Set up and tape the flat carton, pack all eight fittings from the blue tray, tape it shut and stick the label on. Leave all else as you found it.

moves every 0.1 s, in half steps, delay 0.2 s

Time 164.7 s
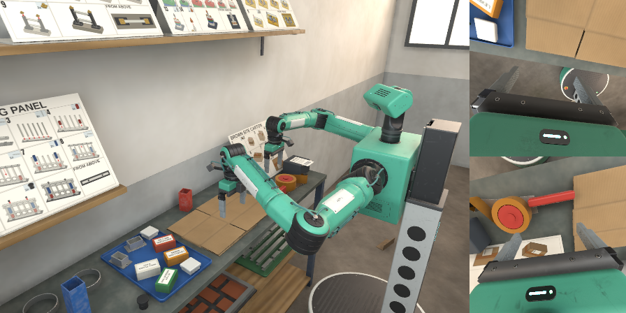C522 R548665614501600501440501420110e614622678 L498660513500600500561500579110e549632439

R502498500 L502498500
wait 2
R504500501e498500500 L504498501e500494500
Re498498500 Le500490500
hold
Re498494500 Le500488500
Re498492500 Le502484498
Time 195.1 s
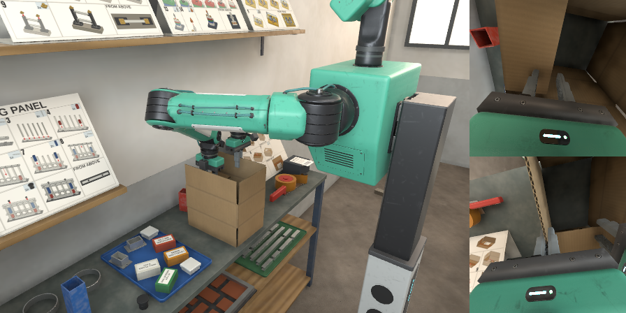C522 R505641567501600500438500421003e584603611 L476654548500600500578500438035e453555469

hold
R502492499
R502456499e486468514
R503420495501500502511e479428531
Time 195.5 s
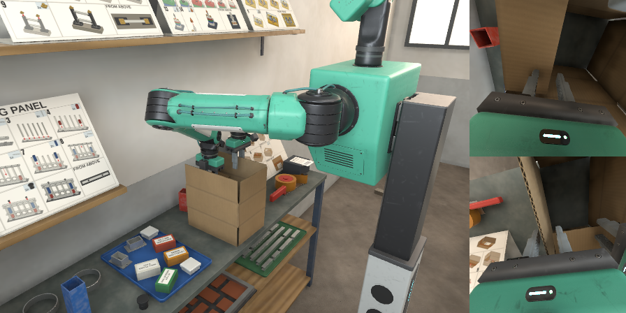C522 R505641567500600500438500422032e584603611 L476654548500600500578500438035e453555469

R512420477506500508500e480426529
R522446454511500514525e482440520
R533478429517500520500e483472504
R537494413520498528518
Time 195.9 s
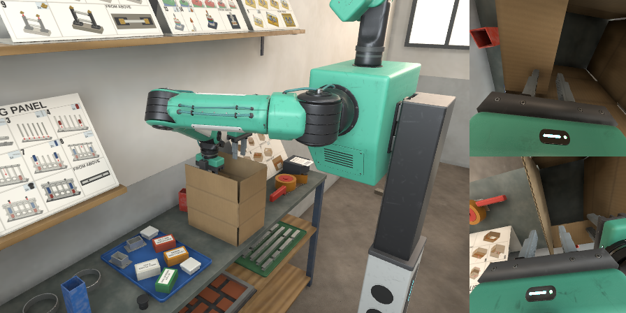C522 R506628564497600503438500422053e581592615 L476654548500600500578500437035e453555469

R541504405521498529500e467512473
R541504405521500529517e447484471
R539502406523500528500e424448464
R540502407523500528514e407430450
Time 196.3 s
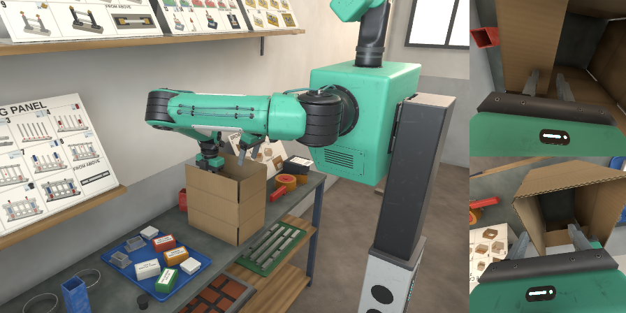C522 R513627546477596518438500421089e576590613 L476654548500600500578500437035e453555469

R537510416522500526500e404434437
R531520431518500522500e414446430
R515536462510500512500e442454449
R496548493504500505500e476472481
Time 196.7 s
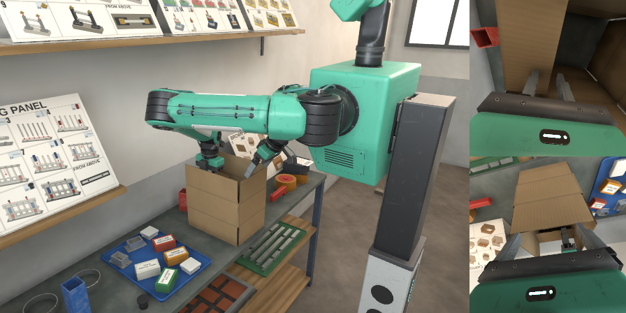C522 R521629528459585533438500421109e557578603 L476654548500600500578500437035e453555469

R475540520501500502500e503486510
R460524536e516490523
R453520541e520492528
R453528541e521496529
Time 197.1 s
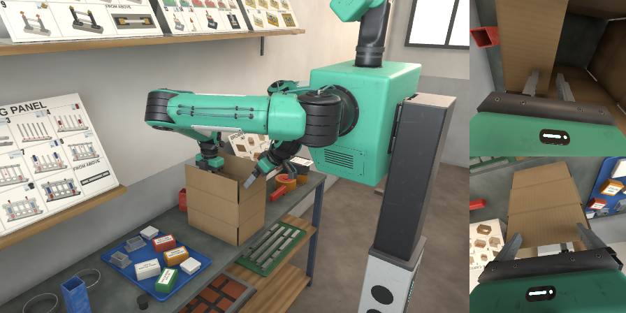C522 R518637527455582536438501421109e550571596 L476654548500600500578500437035e453555469

R457540536e522520521
R464552529e523538515
R481556518e515538506 L503500497
R495552507e507528499 L503496497
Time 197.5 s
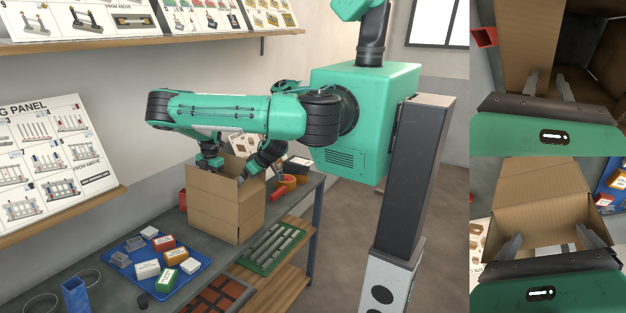C522 R508644534455582536438501421109e554572600 L476654548500600500578500437035e453555469

R504536499 L505490496
L508484494500500500505
L514486489
L520494483500500500523
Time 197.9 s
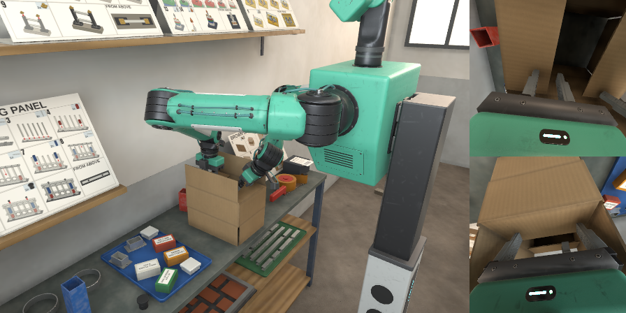C522 R506652536455582536438500421109e555577600 L476653547500600500578500437036e453554469

L524498483
L523498484500500500526
R504502499 L524500483e499494498
R504500499 L521502485500500500526
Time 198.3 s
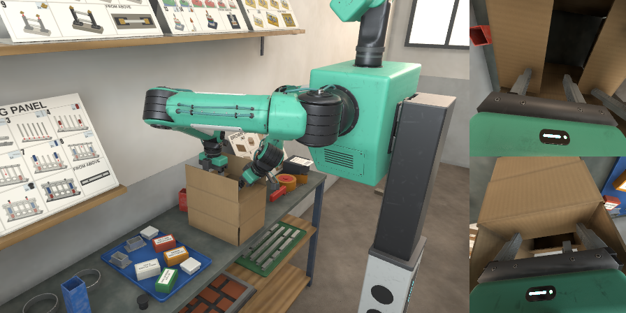C522 R506652536455582536438501421109e555578600 L480652544500600500578500437074e452553467

R504496499 L517510489
R504492499 L507516496
L503514497
R503496500
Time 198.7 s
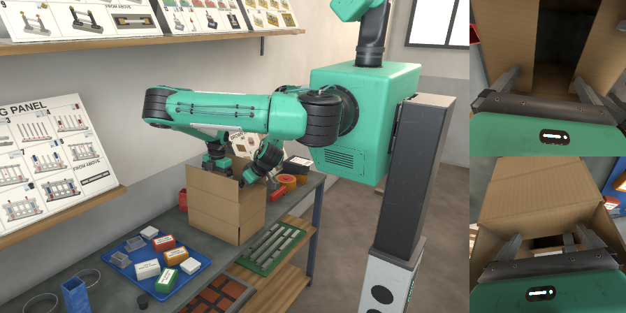C522 R507652536455582536438501421109e555578600 L483653542500600500578501437110e452553466

hold
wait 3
R503498497
R503496497
hold
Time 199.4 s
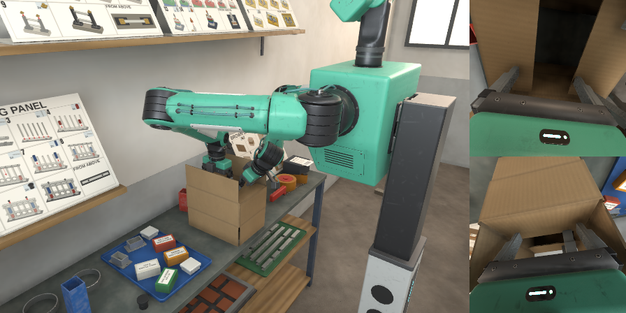C522 R507651536456582536438501421109e555577600 L483654542500600500578500437110e452554466

hold
hold
R522456489500498500500
R545414479e497460513
R557394474498496501500e495448509
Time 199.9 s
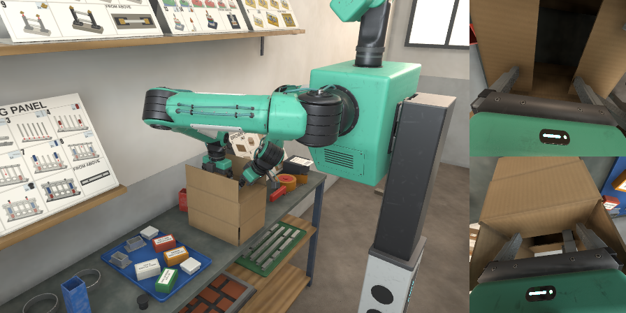C522 R507651536456582536438501421109e555577600 L483654542500600500578500437110e452554466

R553400477497498500500e496454508
R545418489490506498500
R535442505481516495500
R522470523466528494500 L503502500
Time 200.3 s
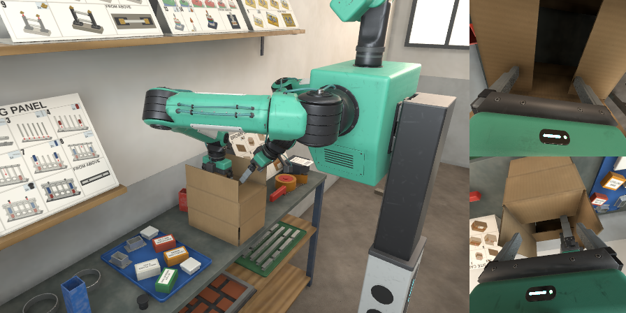C522 R516632531454582534440499420109e554569602 L483654542500600500578500437110e452554466

R510492538457538494500
R503504544452542492500
R503504544451542491500e596534561
R501504543451542494500e600530555
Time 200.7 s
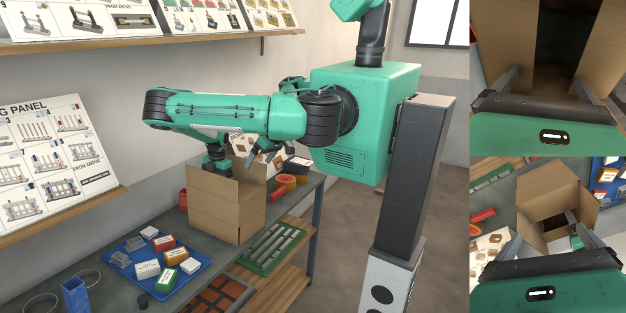C522 R521624535463590522426486434109e565571612 L483654541500600500578500437110e452554466

R500502541451542494500
R499502542451540494500
R499500542451540494500
R499502542452542492500
